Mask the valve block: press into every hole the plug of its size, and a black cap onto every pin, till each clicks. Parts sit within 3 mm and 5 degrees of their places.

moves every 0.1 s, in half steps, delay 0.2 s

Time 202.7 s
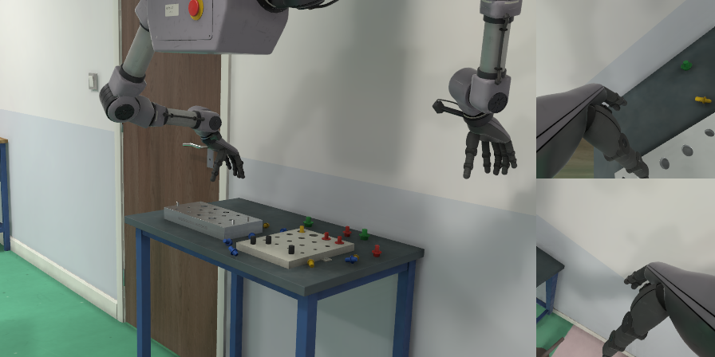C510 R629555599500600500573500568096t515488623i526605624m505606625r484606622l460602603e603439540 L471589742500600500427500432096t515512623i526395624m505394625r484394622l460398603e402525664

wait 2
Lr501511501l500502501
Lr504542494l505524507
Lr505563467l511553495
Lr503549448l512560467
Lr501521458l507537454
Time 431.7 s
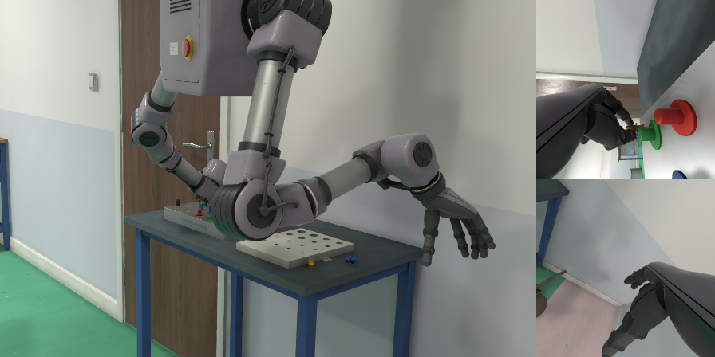C510 R592584525509598484584501554096t515488623i526605624m505606625r484606622l460602603e497555485 L448608753437563545461524411000t516465625i521444626m505456566r488458559l473461553e425542654

L500500500
hold
hold
L503500498
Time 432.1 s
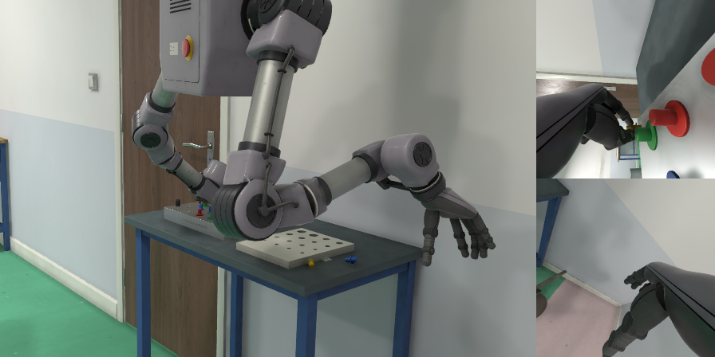C510 R592584525509598484584501554096t515488623i526605624m505606625r484606622l460602603e497555485 L448609753437563545461524411000t516465625i521444626m505456566r488458559l473461553e425542654

L505502497
L505504497
L503506498
L503504498
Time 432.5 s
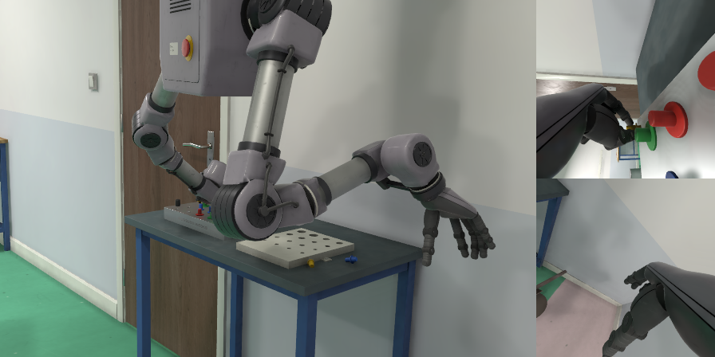C510 R592584525509598484584501554096t515488623i526605624m505606625r484606622l460602603e497555485 L448609752437563545461524411000t516465625i521444626m505456566r488458559l473461553e425542654

hold
hold
hold
hold
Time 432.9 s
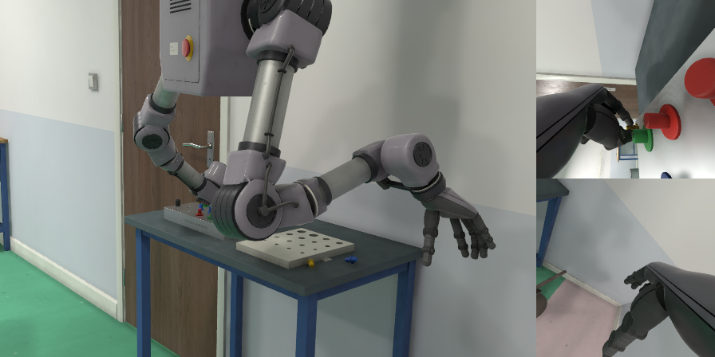C510 R592584525509598484584501554096t515488623i526605624m505606625r484606622l460602603e497555485 L449609752437563545461524411000t516465625i521444626m505456566r488458559l473461553e426543654

hold
hold
L501500497
hold
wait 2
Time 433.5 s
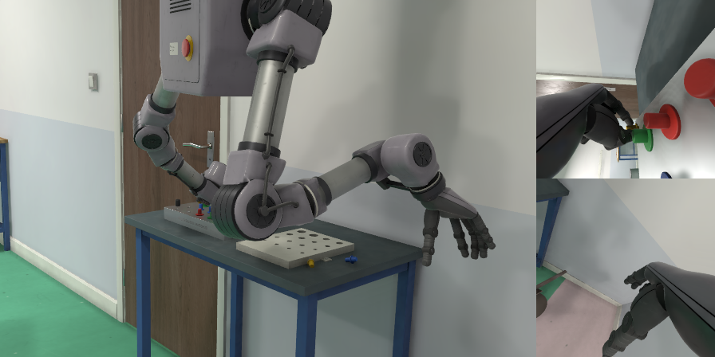C510 R592584525509598484584501554096t515488623i526605624m505606625r484606622l460602603e497555485 L449609752437563545461524411000t516465625i521444626m505456566r488458559l473461553e426543654

L500502500t500497499i499504499
L500504500t500501500i500501500
L502504499i500499500
hold
Lt500501500i500499500
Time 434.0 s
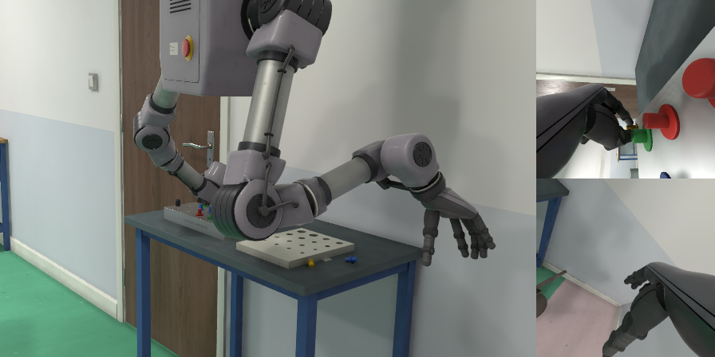C510 R592584525509598484584501554096t515488623i526605624m505606625r484606622l460602603e497555485 L449610752437563545461524411001t516466625i521443626m505456566r488458559l473461553e426543653

L498496501t500502500i500499500
L498478501498494497500t500505500i500495500
L500464500496486490500t500507500i501493500m500500504r500501503l500501503
L501468502491472482500m500500506r500501505l500501504
